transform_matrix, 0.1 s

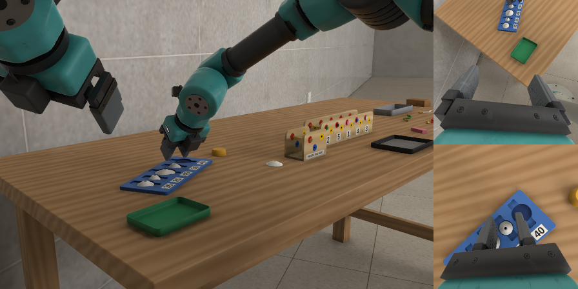R 870 2 45, 66 6 -75, 8 -100 0, 36. L 506 298 219, 64 -41 -64, -68 -69 -24, 94. Camera 2 397 282, 84 -49 -23, -51 -86 -1
right matrix: 0.746 0.085 0.660 0.870 0.062 -0.996 0.058 0.002 0.663 -0.002 -0.749 0.045; gripper: 0.036
left matrix: 0.342 -0.684 0.644 0.506 -0.595 -0.688 -0.415 0.298 0.727 -0.241 -0.643 0.219; gripper: 0.094

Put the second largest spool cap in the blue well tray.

right matrix: 0.764 0.085 0.640 0.857 0.063 -0.996 0.057 -0.029 0.642 -0.003 -0.767 0.058; gripper: 0.056
left matrix: 0.342 -0.684 0.644 0.506 -0.595 -0.688 -0.415 0.299 0.727 -0.242 -0.643 0.219
